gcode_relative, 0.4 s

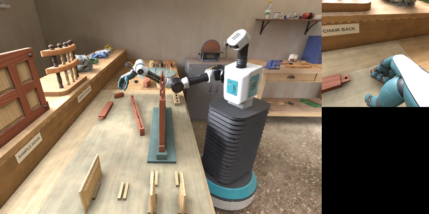R 711 -521 112, 42 18 -89, 31 -95 -4, 40, tips 15 20 124, 21 74 125, 4 75 126, -12 75 122, -28 77 109. Base. Camera 1157 733 598, -48 -76 -44, -85 53 1

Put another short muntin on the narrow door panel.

G91 G1 X-0.2 Y1.2 Z1.3 A0.0 B0.0 C0.0 S39.7
M100 (base) 18.6 -25.0 0.0
